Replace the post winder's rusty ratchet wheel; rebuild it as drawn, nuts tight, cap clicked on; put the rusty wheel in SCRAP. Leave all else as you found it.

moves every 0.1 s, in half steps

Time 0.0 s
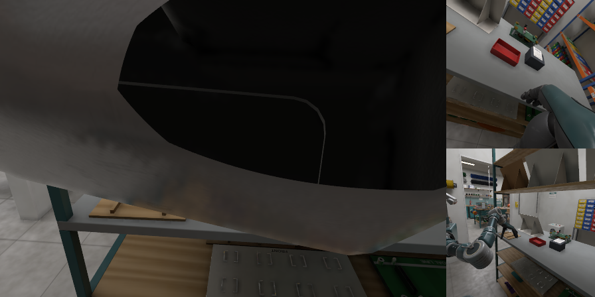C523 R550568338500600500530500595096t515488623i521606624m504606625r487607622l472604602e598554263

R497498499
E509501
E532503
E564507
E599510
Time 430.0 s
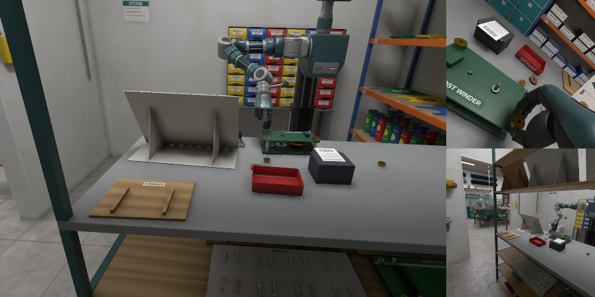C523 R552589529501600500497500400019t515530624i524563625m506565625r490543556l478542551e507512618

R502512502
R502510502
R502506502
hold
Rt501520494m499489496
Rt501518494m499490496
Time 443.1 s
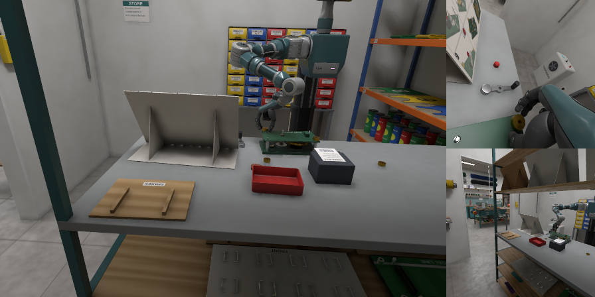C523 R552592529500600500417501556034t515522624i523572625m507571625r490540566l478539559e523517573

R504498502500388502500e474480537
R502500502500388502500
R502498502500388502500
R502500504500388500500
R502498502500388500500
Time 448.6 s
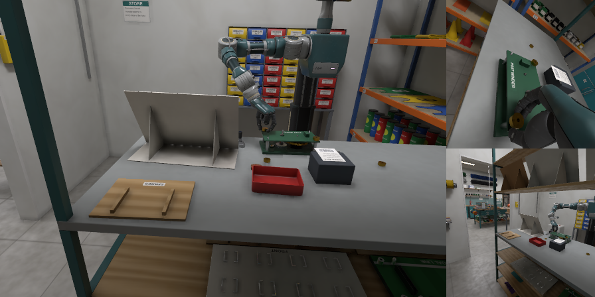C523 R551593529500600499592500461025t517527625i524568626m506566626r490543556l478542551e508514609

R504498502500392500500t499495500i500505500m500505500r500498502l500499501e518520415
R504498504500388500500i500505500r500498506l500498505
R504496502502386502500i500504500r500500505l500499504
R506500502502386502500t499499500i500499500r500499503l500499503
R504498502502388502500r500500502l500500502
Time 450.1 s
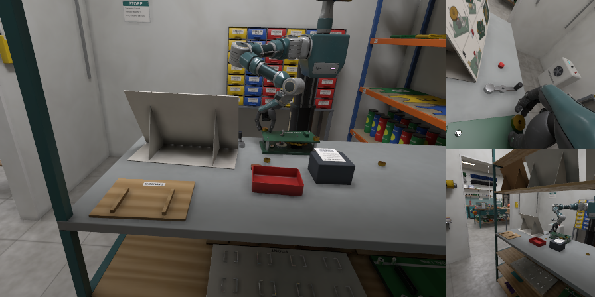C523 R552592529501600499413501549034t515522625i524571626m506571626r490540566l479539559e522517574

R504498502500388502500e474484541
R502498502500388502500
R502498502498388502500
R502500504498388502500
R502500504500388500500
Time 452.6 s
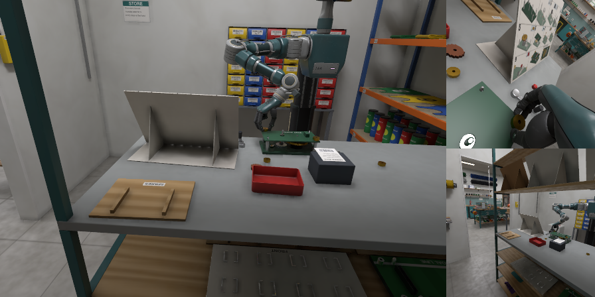C523 R552593529501600499400501491021t514528625i524564625m506565625r490541557l478541552e517516581

R500498502502618500500t503511497i499497499m500496499
R502498502502618498500t504512497r500501499
R502498502502616498500t503512497i499496499m499494498
R502498504502616498500t503514496i499494499m499491497
R502498504500616498500t502516495i499493498l500500499
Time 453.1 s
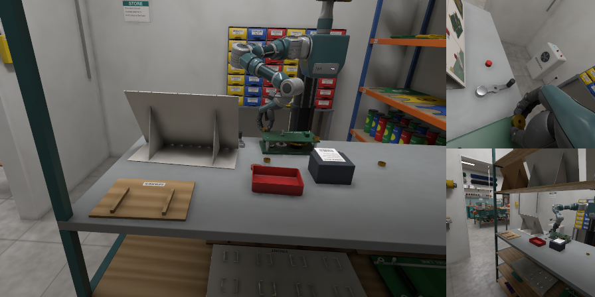C523 R552592529500600499442501582020t516530624i523564625m506565625r490542556l478541552e524519572

R504498504500616498500t502515496r500501499e496504508
R504498502500616498500t501513496i500494498m500492497
R504498502500616498500t500512497i500495499
R504498502498614498500t500511497m500493498
R502498502498614498500t499509498i499497499m500495498
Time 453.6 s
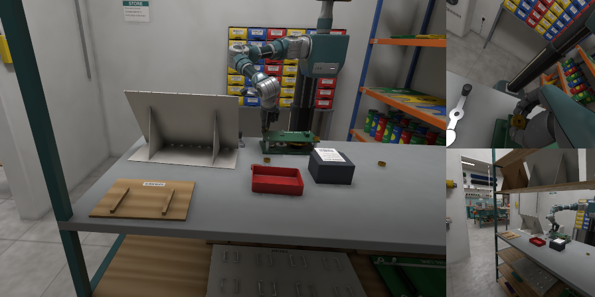C523 R552592529500600500542500591019t517530624i524563625m507565625r490543556l478541551e520520578

R502498502498614498500t499506499m500496499
R502498500500614500500t499505499i499498500r500499501l501500501
R502498500500616500500r500499502l501500502
R502498500498616498500t499505499m499496499l501499502
R500498500496616498500t499504499i500498499m499497499r500499502l500499502
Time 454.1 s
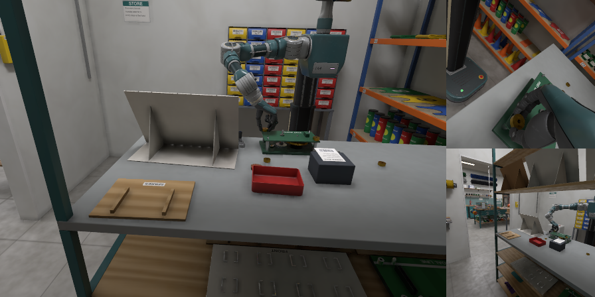C523 R552592529500600500600500510021t516529625i524564626m507565626r490542558l479541552e511517598

R500498500498612500500r500499502l500499502
R500498500498600500500t499503499i500499499r500499502
R500500500498586500500r500500502l501500502
R500498500498576500500t500505499i499498499m500496498r500500502
R502498500498550498500t500506498i499496499r500500501
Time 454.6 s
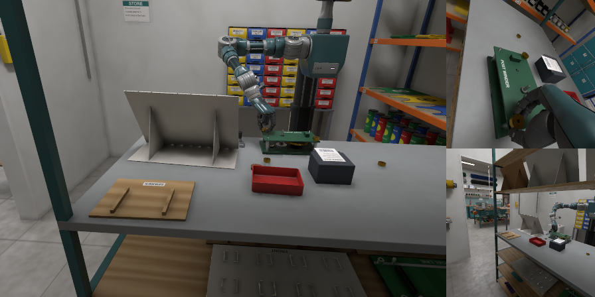C523 R552592529500600500573501431021t516529624i524565625m506565626r490541561l479540555e508512615

Rt500509498i499495499m500495498r500500498l500500499
R502498500498504500500t500511497i499494499m500494498l500500498
Rt501513497i499493499r500501497
Rt501514496i498493498m500494498r500501497l500501498
Rt501512497i498494498
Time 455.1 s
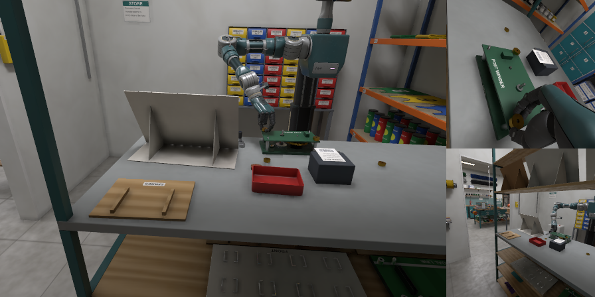C523 R552592529500600499566499425020t516529624i524564626m506564625r490542558l478540553e508511616

R502498500500488500500t500505499i499498499m500498499r500499500l501500500
R500500500502472500500t500499500i501500500m500501500r500499502l500499501
R500500500502446502500t500499500i501501500
R502500502500424502500t499498500i500501500m500502500
R504500502500408500500t499497500i499502500m500502500
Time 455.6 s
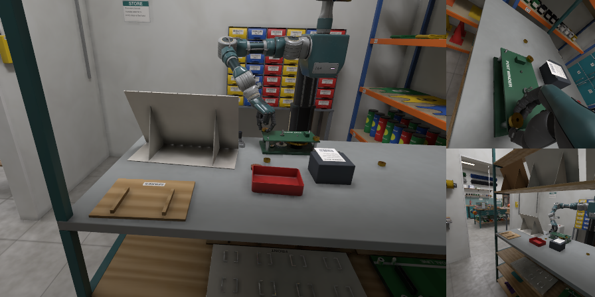C523 R551593529500600499588500452024t517528624i525567626m506565625r490541559l478540553e508513611

R506500502502398500500t499495500i499504500m500505500
R506498502502390500500i499504500m500505500r500500502l500500502e523528409
R504498502502386500500t499497500i500504500r500499504l500500503
R504498502500386502500r500499504l501500503
R504500504500388502500i500500499r500499505l500500503
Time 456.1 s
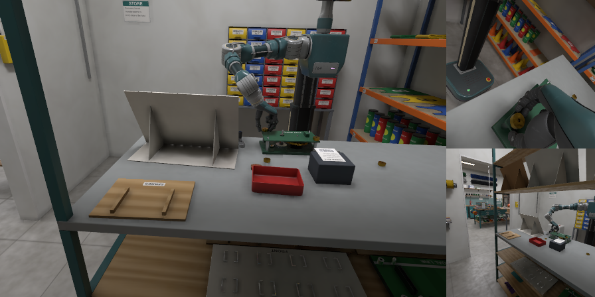C523 R552593529501600499589500545034t516523624i524573626m506571625r490540562l478540556e514520590

R504498504502388502500i500499500r500500502l500500502e538510422
R504498502502386504500r500500502l500500502
R504498500500386504500l501499502
R502500502502386504500
R502498502502386504500
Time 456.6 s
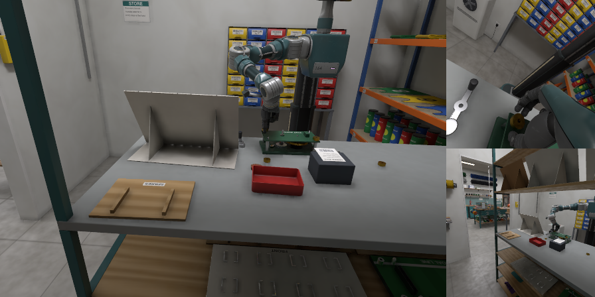C523 R552593529501600499509501600034t515522624i524572626m506571625r490540566l479539559e522522575

R502498502500386504500e513482477
R502498502500388502500e507472484
R502498502500388502500
R504498502500388502500
R502498502498388502500
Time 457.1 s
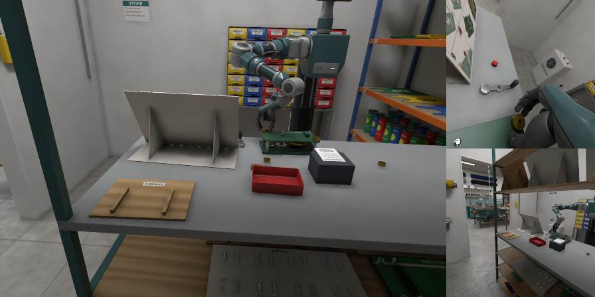C523 R552593529501600500420501560034t515522624i524572626m506571625r490540566l479539559e523517573

R502498502500388502500e476484535
R502500502500388502500
R504500502500388502500
R504500504498388502500
R502498504498388500500
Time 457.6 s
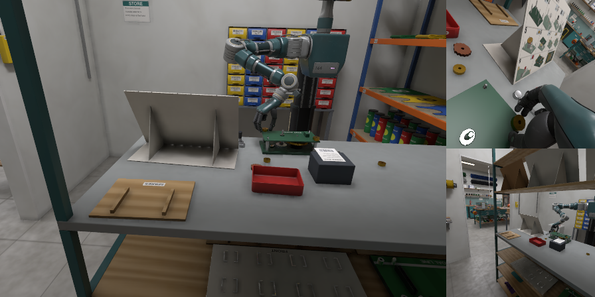C523 R552593529500600500407500463034t515522624i524572626m506571625r490540566l479539559e515514587

R500498504500388500500
R500498502500388502500
R502498502498390500500
R502498502498396500500t500504500i500495500m500496500
R500498502498412500500t500505500i500494500m500495500
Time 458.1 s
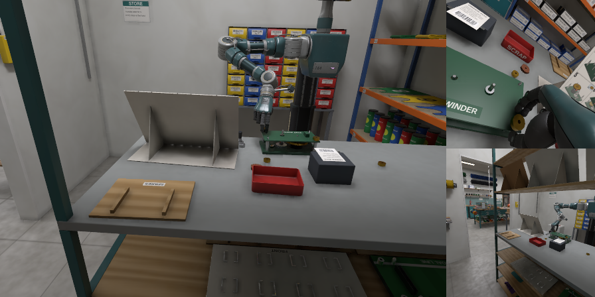C523 R552593529499600500480500402033t515523625i524571626m506570625r490540566l479539559e508512613

R498500502498428498500t500505500i500494500m500495500
R498498500498436498500t500502500i500498500m500498500
R498498498498456498500t500509498i499494499m500496499l500500499
R500498498t501521493i498489496m500490496r500500497l500500498
R502498500500518500500t502531488i498485495m499486494l501500497
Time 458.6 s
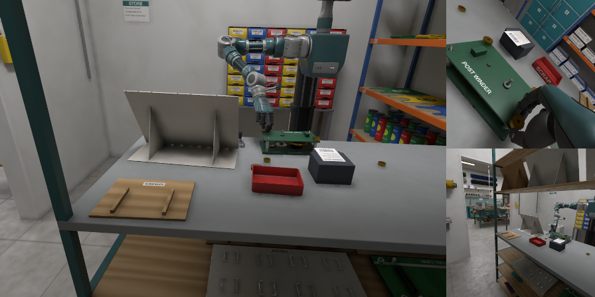C523 R552593529500600499527499404021t516528624i523564625m506564625r490540565l479539559e507512619

R502498500500548500500t502527490i498487495m499490495r500500497
R502498500500562500500t502525491i498487496m499490496r500500497l501501497
R502498500500574500500t502523492i498488496m500491496r500500497
R502498498500590500500t502520493i499490497m500492497r500500497l500500498
R502498498498602500500t502516495i499492498m500494498r500500497l500500498
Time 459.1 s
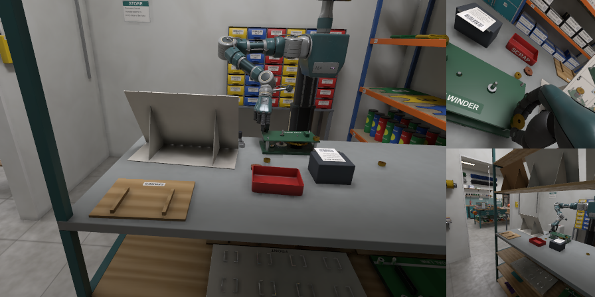C523 R552593529501600500469500405019t515529624i524563625m506563624r491540560l479540555e508513611

R502498498498606500500t501514496i499493498m500495498l500500498
R502498500500608500500t502513497i499495499m500496499r499501498l500501498e528504391
R500498500502610500500t502512497i499496499
R500498500502610500500t503510498m500496499r500501499l500501499
R502498502502610500500t503510498i500498499m500497499r500501499l500501499e540510416
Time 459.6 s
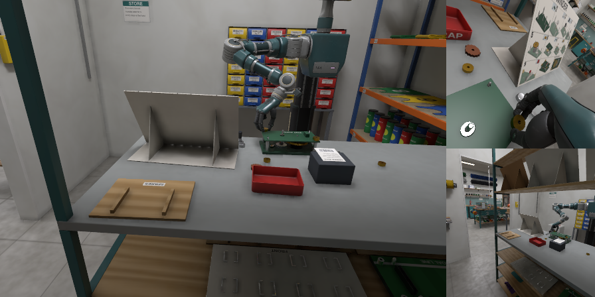C523 R552593529501600499404500471020t514528624i523562625m506564625r490541557l479541552e515515586

R502498502502608500500t503508498
R502498502502608500500m500498499r500502499
R502498502502610498500m500497499
R502498502502610498500t502510497i499497499m500495498e522512469
R502498504500610498500t502514496i499494498m500493497
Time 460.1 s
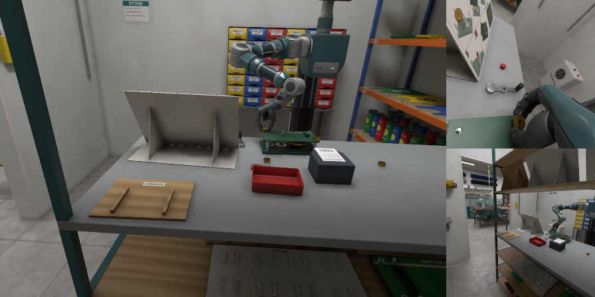C523 R552593529500600499422500563020t516529624i524563625m506565625r490543556l478541551e523518573

R504498504500608498500t502516496m500491497
R504498504500608498500t502517495i499492498m500490496
R504498502500608498500e493506512
R502498502500608498500t501515495m500491496
R502498502498608498500t500512497i498495499m500494498
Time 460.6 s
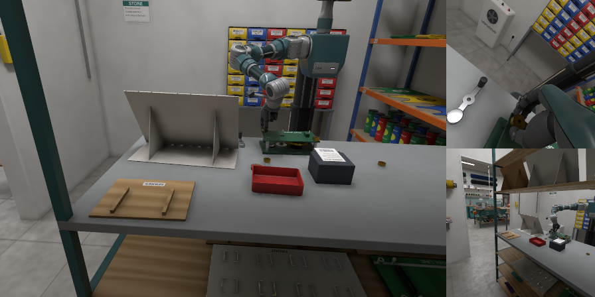C523 R552593529500600500509500600018t517530624i524562625m507565625r490543556l478541551e522520574

R502498502498608498500t500507498i499497499m500496499r499501499
R502498502498608498500t500506499i499497499
R504500500500608498500t501505499i499497499m499496499
R504498500498608498500t502505499i499498499m499495498r500500501
R502498500498608500500r500499501
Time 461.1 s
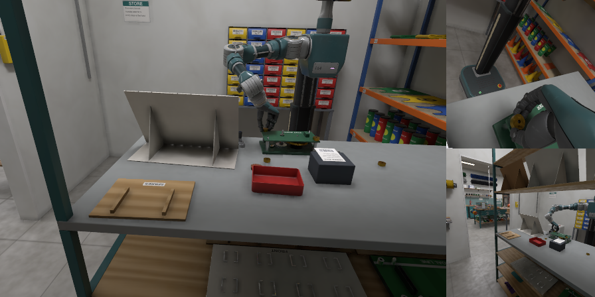C523 R552593529500600500587500548021t515529624i524564625m506565625r490543556l478541551e514520589

R500498500498608500500t503507498i499496499m500495498
R500500502500608498500t503509498i499493499
R500498504498608498500t505512497i499492498m500496499
R500498506498588498500t507512497r500501499
R502498506498548500500t508510498i498493498
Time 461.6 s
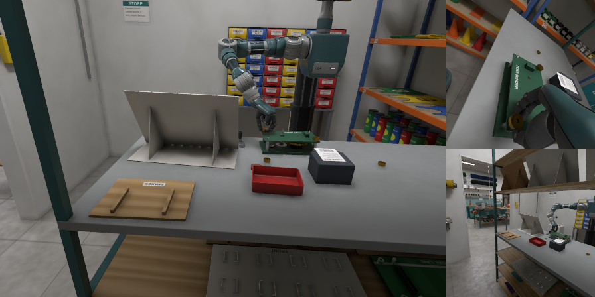C523 R552592529501600500591499459019t512529624i525565626m506563625r490543557l478541551e508514609

Rt508508498i498494498m500498499
R502500500t505505499i498495499
Rt504505499m500498499
Ri498494498r500499501l500500501
Rt502507499i499493498
R502500506
Rt503509498i499492498
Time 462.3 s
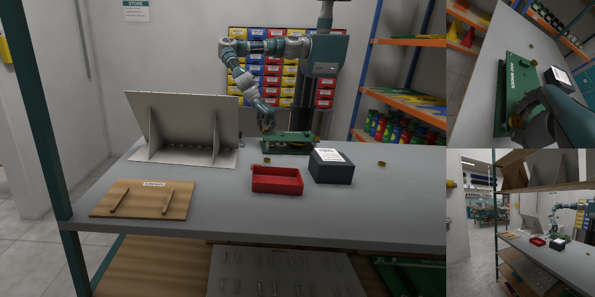C523 R552592529500600499588499453020t516529625i524565626m506563624r490542557l478541552e508513610

Rt503508498i499494499r500501499l500500499
Rt503506498
Rt503505499m500499500l501500500
Rt503506498i498492497r500499501
Rt503515496i498488496m500494498r500499502l501499502
Rt504526490i497483494m499489495l500500501
Rt505533486i497479493m499486494r500500499
R502500504500504500500i497479492r500501498l500501499
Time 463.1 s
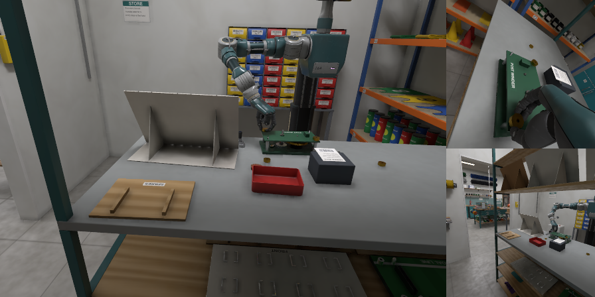C523 R552593529500600499588499453018t516531624i523565626m505562624r490542558l478541553e508513611

R502500504500528500500i498478492m500487494
R502500504500556500500t506531487l500500499
R502500504500560500500t506528488i498481493m500489495
R502498502500534500500t508525491i497485495m500490496
Rt506514496i498492498m500494498
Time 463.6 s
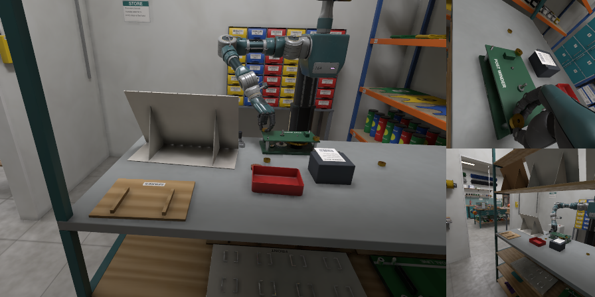C523 R552593529500600500568500427017t510532623i525563625m506563624r490543556l478541551e508511616

Rt503501500i499500500m500498500
R502498502498502500500t502499500i500501500m500500499
Rt502498500i500502500m500501499
Rt502498500i500502500
Rt501498500i500503500m500502500
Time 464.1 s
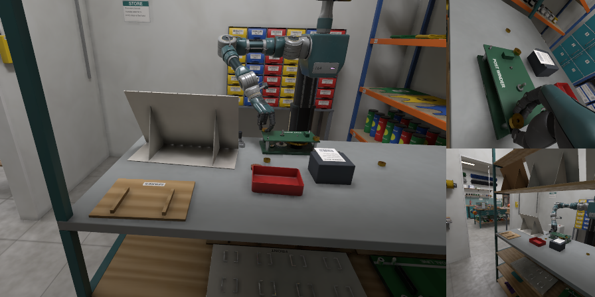C523 R552593529501600499567499426022t512528624i525566626m506565624r490543556l478541551e508511616

Rt502493500i499507499m500507500r500499502l501499502
Ri499505500m500509501r500500504l501497503
Rt502495501m500505501r500499504l501498505
Rr500497504
Rr500498504l500500503
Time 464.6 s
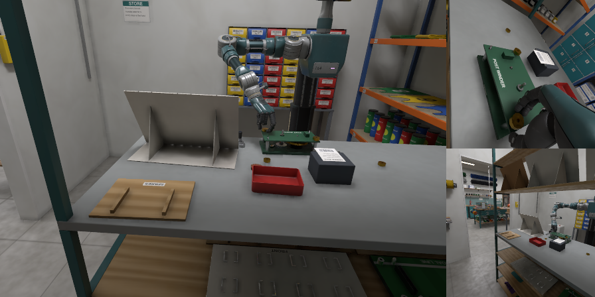C523 R552593529501600499567499426036t514521624i524572626m506573625r490541561l479539556e508511616

Rt501500500r500499505
Rl500500502
hold
Rl501500502
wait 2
R504498500
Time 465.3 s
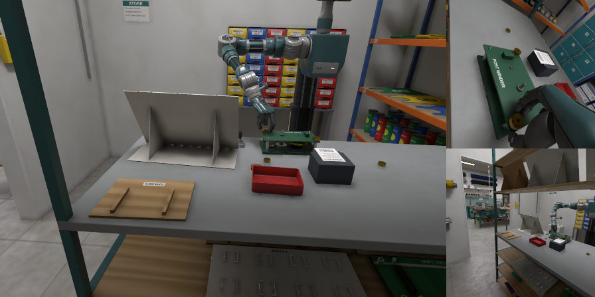C523 R552593529501600499567499426036t515522624i524572626m506572625r490540566l479539559e508511616

hold
hold
hold
R502488502
R502476500500498500500
R502460496500490500500
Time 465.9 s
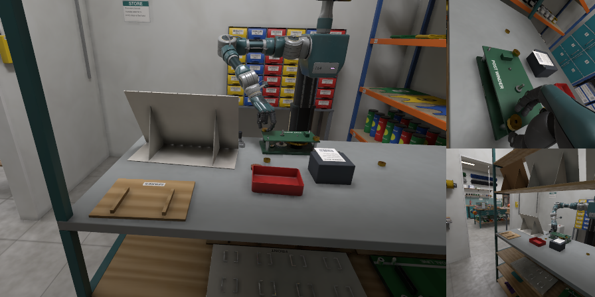C523 R552590529501600499567499426036t515522624i524572626m506572625r490540566l479539560e508510616

R503454488500478502500
R501466480500452502500
R501482474502426500500
R500492466502408500500e515528405
R500498462500400500500e526528387
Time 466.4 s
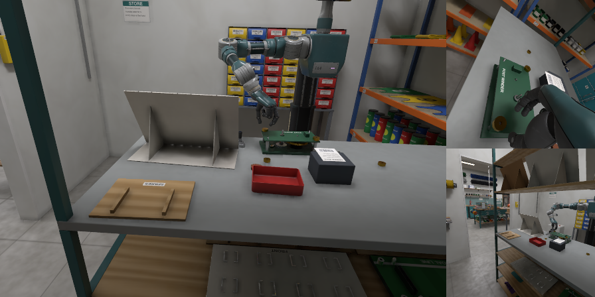C523 R551583523500600500595500467036t515521624i524572626m506572625r490540566l479539560e509514605

R502498458500396502500e538524378
R502500460500396502500
R500498460500396502500
R498500462500396502500
R498498462500394504500
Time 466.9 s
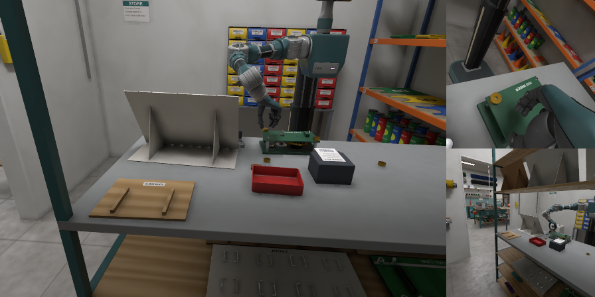C523 R551583512502600499582499557036t515521624i524572626m506572625r490540566l479539560e522520574

R500500462500394504500
R500500460500394504500
R500500460500396506500e578476426
R498498460500396506500e571462438
R494496460500394506500
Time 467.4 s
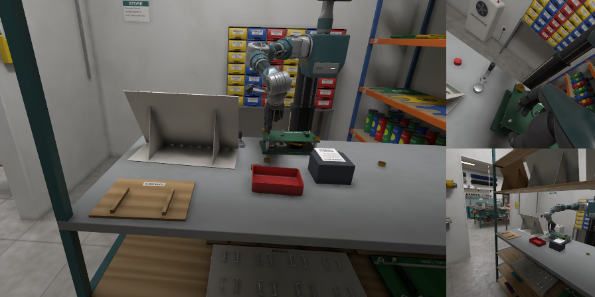C523 R550583501502600499503501600036t515521624i524572626m506572625r490540566l479539560e541516553

R494498462500394504500
R496500462498394504500
R496500462498394504500
R498502462498394504500
R500508466498394502500
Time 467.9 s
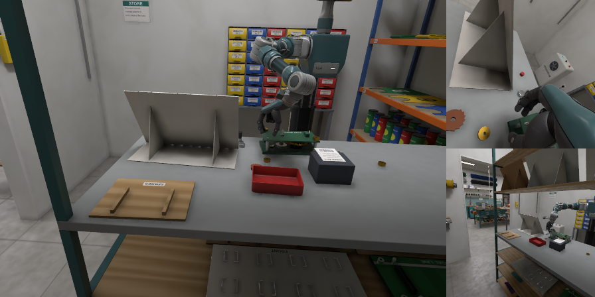C523 R549583490501600500421501561036t515521624i524572626m506572625r490540566l479539560e545511550

R500512470498394502500
R497528474498396502500
R499550476498396502500
R501566484498404502500
R502570494498416502500
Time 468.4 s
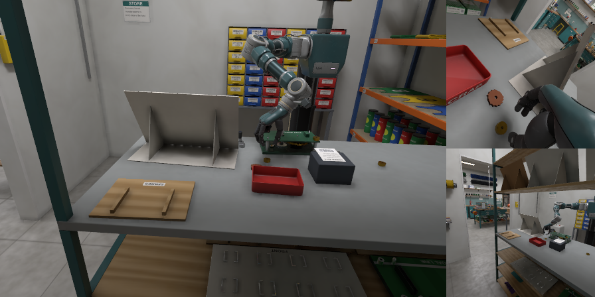C523 R549593483500600501403500474036t515521624i524572626m506572625r490540566l479539560e536510557

R502556502498436500500
R504538504498458500500
R504520504496478500500
hold
R502500502498498498500
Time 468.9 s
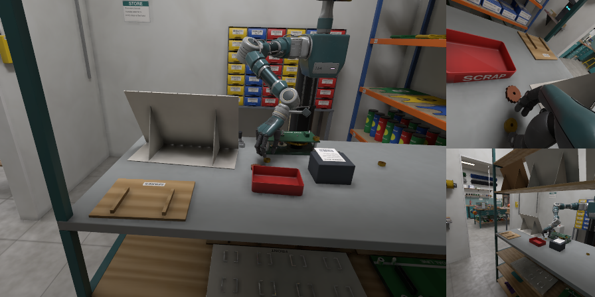C523 R549602483500600499418499443036t515521624i524572626m506572625r490540566l479539560e532513561

hold
R500498502500500500500
Re502496498
R502504502
R502510502
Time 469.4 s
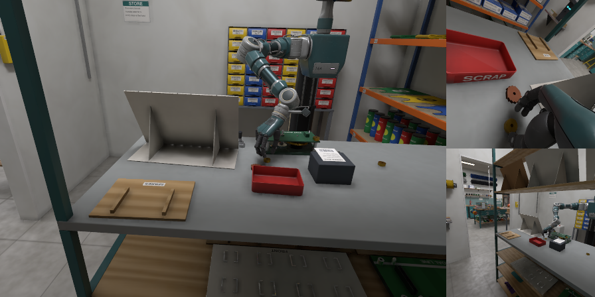C523 R549602483500600499418500443036t515521624i524572626m506572625r490540566l479539560e532513561

R502518502
R500526502t500502500i499498500m500499500
R502526502t500505500i499494500m500495500
R502518502t500505500i500494500
R502508502t500505500i500494500m501495500
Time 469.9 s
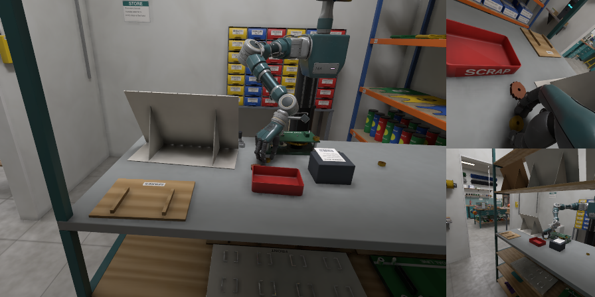C523 R549608483500600500418500443027t515525624i523567626m506568625r490540566l479539560e534516560

Rt500505500i500496500m501495500
Rt500501500m500499500
Rt501516495i499492497m499493497r500500499l500500499
Rt503531487i498484494m499486493r500500497l500500497
Rt504535484i497482493m499484492
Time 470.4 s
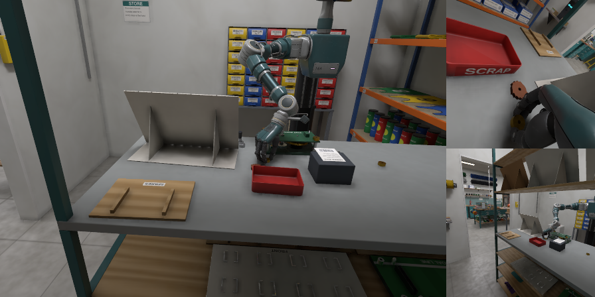C523 R549609483500600499418500443019t515530624i524563625m506565625r490540565l479539558e534516560

Rt504533486i497482494m500483493r500500497l501500497
Rt503531486i497482493r500500497l501501497
Rt503529488i498483494m500485494
R502490502t502526490i498485495m499487495r500500497l500500498
R502480504t502521493i497488496m499489496r500500497l500500498
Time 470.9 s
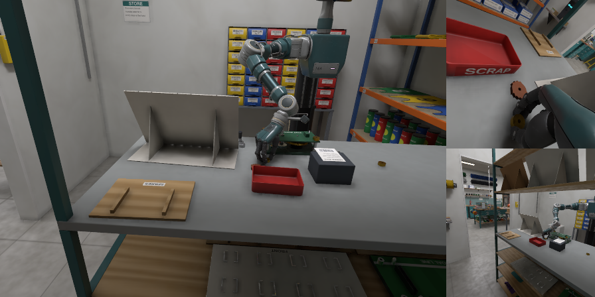C523 R549608483500600499418500443018t515531624i525562625m506565625r491540560l479540554e534516560

R502462504t501517495i497490497m500491497l500500498
R502444502t501514496i498492497m501493497r499501498l500501498
R502432502t501512497i499493498m501494498r499501498
R502430504l500501499
R504432508t501514496i498493498m500493498r500501499l500501499
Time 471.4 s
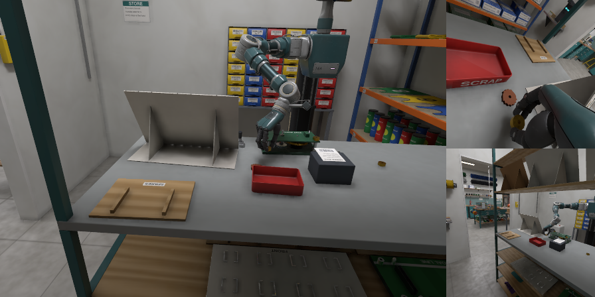C523 R548595483500600499418500443019t515529624i524562625m506565625r490541557l479541552e530510563

R505434516t501515495m500493497e485466519
R507446526500484500500r500502499e474472533
R506460532500460500500t501516495i498492498m500492497l500501500
R506476540500442500500t502518494i498490497m500491496
R508486544500434500500t502521493i498489496m500489496
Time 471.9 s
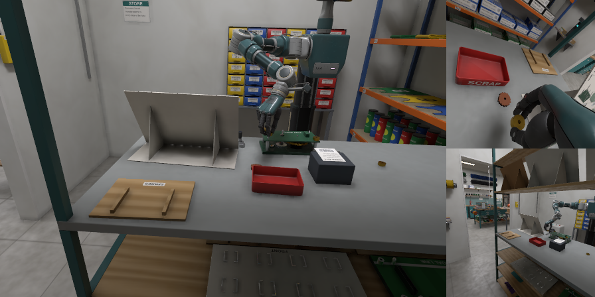C523 R549582490500600499434500425019t515530624i524563625m506565625r490543556l478542551e522504575

R509494549500432500500
R511496553500432500500m500490496
R511498555500432500500
R511500555500434500500
R508504540500450500500
